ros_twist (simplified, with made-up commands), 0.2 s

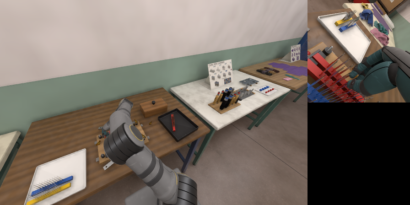R 479 182 98, 1 12 -99, -3 99 12, 4, tips 14 32 105, 19 48 106, 4 49 106. Base. Head -26 38. Camera 17 121 652, 70 -35 -62, -45 -90 0

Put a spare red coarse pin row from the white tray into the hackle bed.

twist: {linear: {x: 0.004, y: -0.001, z: -0.012}, angular: {x: 0.00, y: 0.00, z: 0.00}}
gripper: {position: 0.000}
thumb: {thumb_x: 0.000, thumb_y: 0.000, thumb_z: 0.000}
index: {index_x: 0.000, index_y: 0.000, index_z: 0.000}
middle: {middle_x: 0.000, middle_y: 0.000, middle_z: 0.000}
cmd_vel: {linear: {x: 0.000, y: 0.000}, angular: {z: 0.00}}
head: {pan: 0.00, tilt: 0.00}
